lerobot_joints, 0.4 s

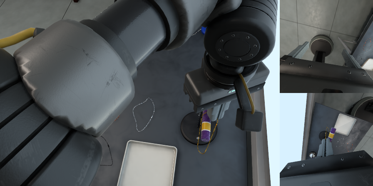R joints 2 139 -23 87 -73 49 53, 294 -677 302, -1 -1 -100, -50 87 0, 2. L joints 145 -7 -128 99 -36 48 -160, 457 -10 238, 0 0 -100, 0 -100 0, 110. Torso joints 599. Camera 65 -629 713, 51 20 -83, 20 -97 -11
{"right_j1.pos": 1.7, "right_j2.pos": 138.7, "right_j3.pos": -23.4, "right_j4.pos": 86.7, "right_j5.pos": -73.2, "right_j6.pos": 49.3, "right_j7.pos": 52.9, "right_grip.pos": 2, "left_j1.pos": 145.4, "left_j2.pos": -6.6, "left_j3.pos": -128.2, "left_j4.pos": 98.6, "left_j5.pos": -35.5, "left_j6.pos": 48.2, "left_j7.pos": -159.8, "left_grip.pos": 100, "t1.pos": 598.9}

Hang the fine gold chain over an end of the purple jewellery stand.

{"right_j1.pos": 1.6, "right_j2.pos": 138.3, "right_j3.pos": -21.2, "right_j4.pos": 88.6, "right_j5.pos": -73.0, "right_j6.pos": 48.3, "right_j7.pos": 55.9, "right_grip.pos": 0, "left_j1.pos": 145.4, "left_j2.pos": -6.6, "left_j3.pos": -128.2, "left_j4.pos": 98.6, "left_j5.pos": -35.5, "left_j6.pos": 48.2, "left_j7.pos": -159.8, "left_grip.pos": 100, "t1.pos": 599.0}
